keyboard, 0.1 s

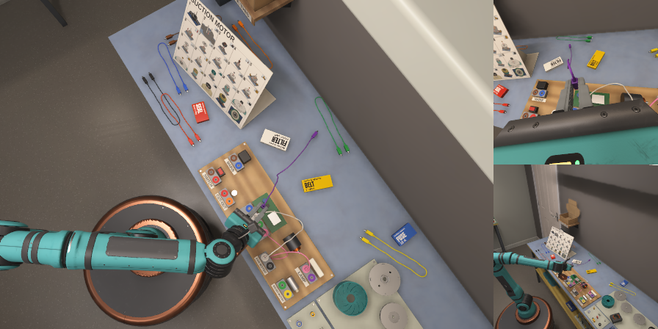R 36 1062 110, 53 54 65, 77 0 -64, 11. Base. Camera 1268, -1 97 23, 100 1 0

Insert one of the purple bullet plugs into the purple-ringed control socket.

> a5 f19 s18 e1 x11
